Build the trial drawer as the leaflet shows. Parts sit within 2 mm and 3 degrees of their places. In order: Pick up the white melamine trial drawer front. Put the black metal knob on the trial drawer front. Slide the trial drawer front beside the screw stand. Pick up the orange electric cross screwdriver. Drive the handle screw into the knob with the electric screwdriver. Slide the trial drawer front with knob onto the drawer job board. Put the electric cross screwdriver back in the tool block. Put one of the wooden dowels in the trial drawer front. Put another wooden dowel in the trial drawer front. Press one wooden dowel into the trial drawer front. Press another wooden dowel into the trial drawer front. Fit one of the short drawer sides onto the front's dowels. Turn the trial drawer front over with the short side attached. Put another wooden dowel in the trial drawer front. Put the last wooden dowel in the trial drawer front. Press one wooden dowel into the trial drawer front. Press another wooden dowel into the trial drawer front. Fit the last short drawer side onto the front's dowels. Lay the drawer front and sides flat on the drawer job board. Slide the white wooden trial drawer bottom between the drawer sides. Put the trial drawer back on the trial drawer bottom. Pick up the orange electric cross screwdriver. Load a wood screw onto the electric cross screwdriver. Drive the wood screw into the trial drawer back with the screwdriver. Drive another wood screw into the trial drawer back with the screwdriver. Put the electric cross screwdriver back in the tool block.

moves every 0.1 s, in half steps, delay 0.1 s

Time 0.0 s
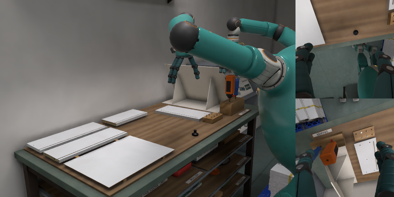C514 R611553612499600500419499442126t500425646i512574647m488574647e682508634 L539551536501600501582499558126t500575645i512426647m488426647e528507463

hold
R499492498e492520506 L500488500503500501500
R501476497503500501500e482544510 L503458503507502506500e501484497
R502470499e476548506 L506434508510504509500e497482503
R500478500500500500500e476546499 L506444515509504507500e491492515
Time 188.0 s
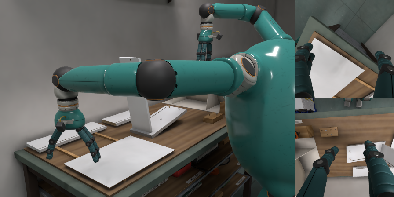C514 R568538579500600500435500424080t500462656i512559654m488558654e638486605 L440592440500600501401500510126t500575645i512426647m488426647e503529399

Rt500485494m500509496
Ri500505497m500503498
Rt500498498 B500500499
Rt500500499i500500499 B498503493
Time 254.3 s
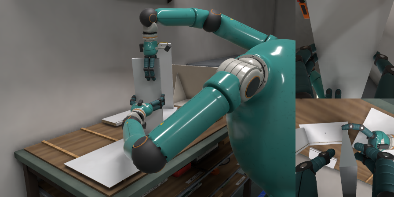C514 R505546531504598517474517405040t500471645i512528646m488528646e570491554 L499571537528478594404500528110t500567645i512439647m488439647e499579409

R566486479e536468529
R564484488498500501500e539468531
R551474518499500507500 L502498504
R538462550499498512500 L502494508496500502500
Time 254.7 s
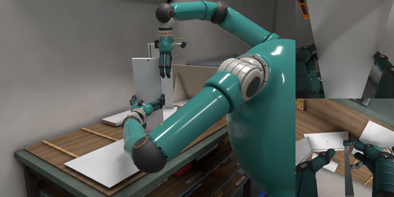C514 R520543527503599517474517405040t500471645i512528646m488528646e579483561 L499571537528478594404500528110t500567645i512439647m488439647e499579409

R527460567498498513500 L502490512494502501500
R517464575498502513500 L499490514494504501500
R511464576499508514500e558490549 L491490516494510501500
R508464575500512516500e557488540 L484490522492516502500
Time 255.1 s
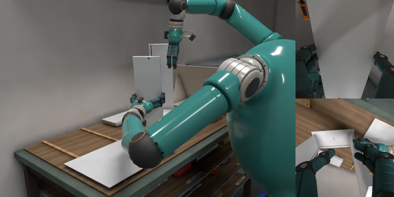C514 R526534540493598516472513405040t500471645i512528646m488528646e591479574 L499570539529481594404500529110t500567645i512439647m488439647e496576410

R513466575498514517500e556492538 L482490526493518504500
R518472576497516515500e558500541 L482490526493518504500
R523472576500518516500e562502539 L482490526490518503500
R527474572500518516500e564502536 L483490527490518503500
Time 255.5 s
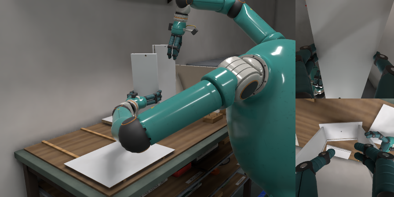C514 R529526556482597516461508408040t500471645i512528646m488528646e605478583 L496567544541487590409500541110t500567645i512439647m488439647e489567418

R533476571500518516500e568504534 L486490528491518505500
R539478568501518515500e571506530 L487492527494518506500
R538482559503518514500e564506522 L485496524496518505500
R537480548505516513500e559504516 L485498519497516504500
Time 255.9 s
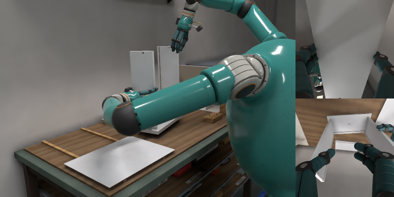C514 R536521572472594519448502414040t500471645i512528646m488528646e620479591 L493565550553494584416501554110t500567645i512439647m488439647e484561429

R539478543509514513500e558502512 L487500518499514503500
R540480542509514513500 L489500517499512503500
R543484543508512511500 L490500515498512501500
R541482539507510510500 L492500511499510503500
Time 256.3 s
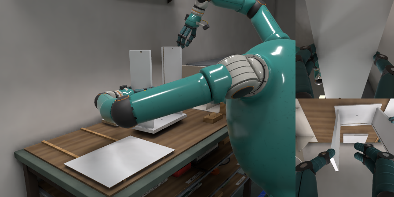C514 R544516583465590527439500421040t500471645i512528646m488528646e633480594 L490565553563496577423501563110t500567645i512439647m488439647e483559439

R525488525506506506500 L497502506501504502500
R509496509
R500500500
hold
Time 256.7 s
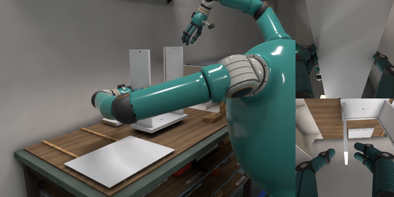C514 R550514588462587532435500424040t500471645i512528646m488528646e640482595 L489564555567496574426501567110t500567645i512439647m488439647e483558444

hold
L501502502
hold
R500498500
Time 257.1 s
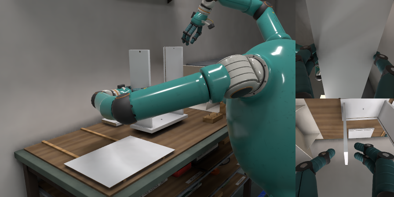C514 R550514588462587532435500424040t500471645i512528646m488528646e640482595 L489564555567496574426501567110t500567645i512439647m488439647e483558444

hold
hold
hold
hold
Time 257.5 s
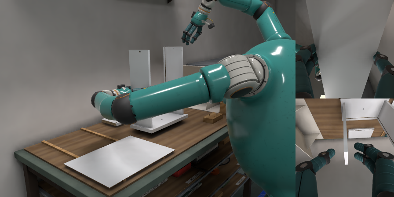C514 R550513588462587532435500424040t500471645i512528646m488528646e640482595 L489564555567496574426501567110t500567645i512439647m488439647e483558444

hold
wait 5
R482516517
R464532530499502498500
R458540536e472508506
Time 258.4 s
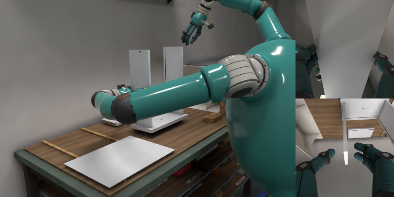C514 R549515589462587532435500424040t500471645i512528646m488528646e639482596 L489564555567496574426501567110t500567645i512439647m488439647e483558444

R460538535e473508505
R466538530498500501500e474512507
R470540525e477514508
R477542521500500500500
